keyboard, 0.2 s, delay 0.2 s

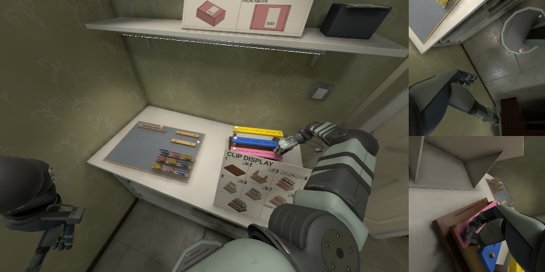R 418 620 442, -1 100 6, -99 -1 -13, 11, tips 12 26 105, 20 48 106, 5 51 106, -8 36 47. L -317 380 3, -9 55 -83, 27 -79 -55, 81, tips 13 10 103, 18 -89 104, 3 -90 105, -11 -90 102. Base. Head -26 47. Camera 717, 0 73 68, 100 0 0

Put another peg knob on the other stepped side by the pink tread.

R> f1 x11
